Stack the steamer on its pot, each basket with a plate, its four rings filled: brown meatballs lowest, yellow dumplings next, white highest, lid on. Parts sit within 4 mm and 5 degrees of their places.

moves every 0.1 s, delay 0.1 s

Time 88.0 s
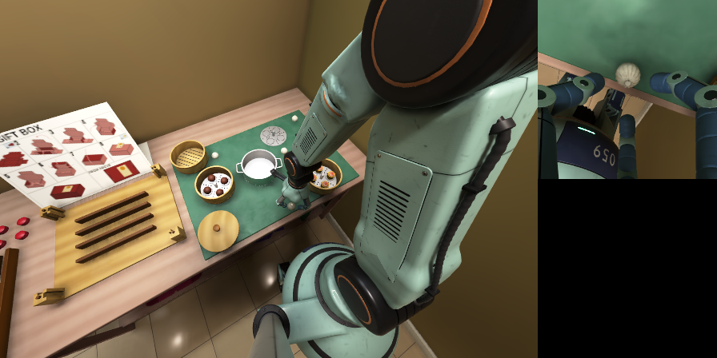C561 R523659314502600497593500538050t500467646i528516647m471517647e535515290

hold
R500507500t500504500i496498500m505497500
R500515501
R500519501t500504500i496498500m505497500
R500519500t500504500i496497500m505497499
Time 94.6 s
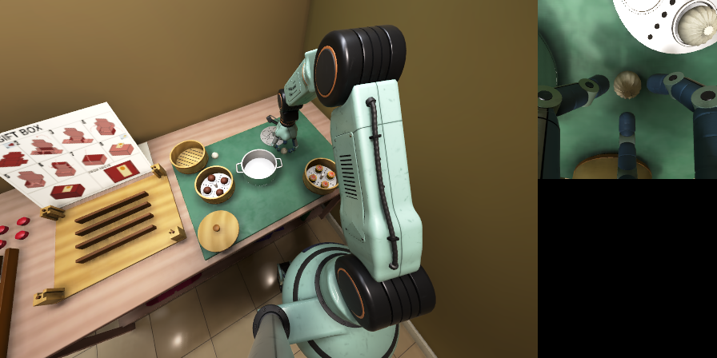C561 R519666384500600500593500538040t500473646i525514647m475514647e534543323

R500512500t500505500i496498500m504498500
R500506500t500505500i496498500m504498500
Rt500505500i496498500m504498500
Rt500505500i496498500m504498500
Rt500499500i496497500m504497500
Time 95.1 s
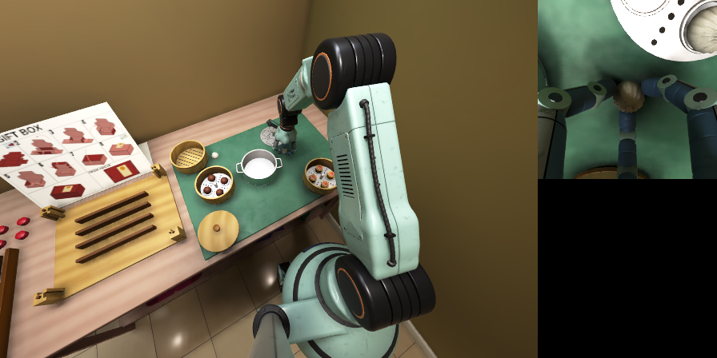C561 R519669384500600500593500538028t500480647i520512647m480512647e534545324

R500499500t500502499i497498499m503498499
R500493500t500506497i493496496m507495496
R500485501t500510496i489494494m511494494
R498475508500498500500
R496470517499497500500
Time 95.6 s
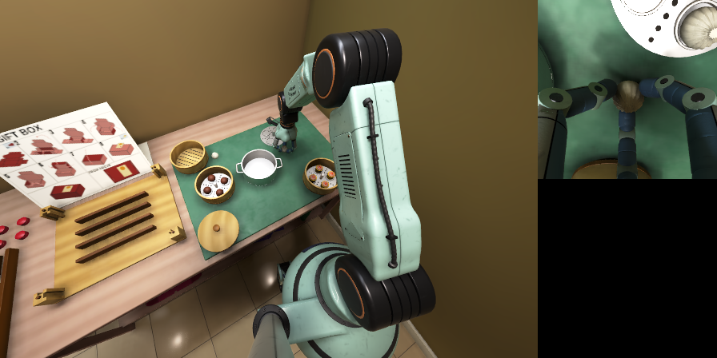C561 R519663385500600500592500539026t500480646i519510646m482511646e535542322

R493476529499496500500i490495496
R490485540500495500500
R488494545500495500500
R488499546500495500500
R488504544501495500500
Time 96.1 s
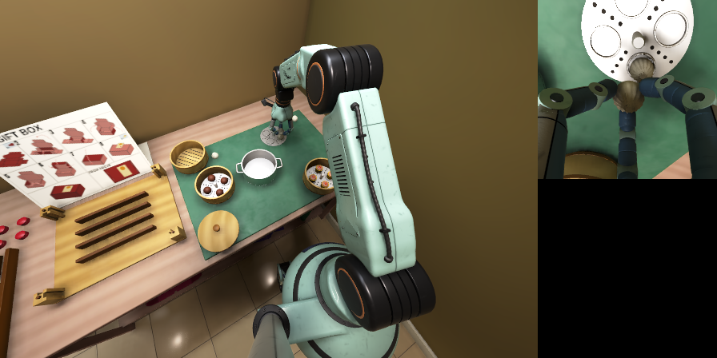C561 R514655403500600499589501546026t500481646i519511646m482511646e533550327

R490508539501496500500
R493511526
R496511515501499500500
R498506506
hold
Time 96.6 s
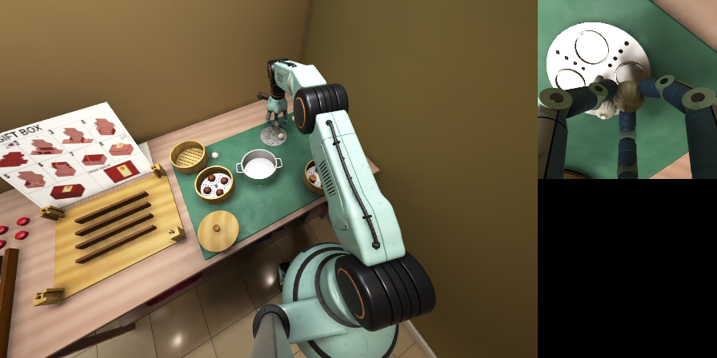C561 R510660418500600499587500550026t500481646i519511646m482511646e531574337

hold
hold
R501509501
R501518502
R500520501
